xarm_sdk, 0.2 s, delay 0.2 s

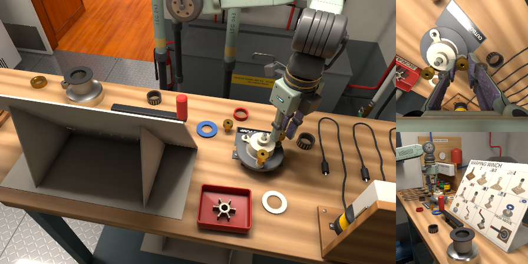R 632 303 90, 0 0 -100, -68 73 0, 22. Base. Camera 1083 185 587, -63 -10 -77, -18 98 2
arm.set_servo_cartesian([631.7, 302.9, 90.3, -180.0, -0.1, -137.2])
arm.set_gripper_position(158)
base.move(0.0, 0.0, 0.0)

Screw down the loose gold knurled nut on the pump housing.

arm.set_servo_cartesian([631.3, 303.8, 90.3, -180.0, -0.2, -165.3])
arm.set_gripper_position(264)
base.move(0.0, 0.2, 0.0)
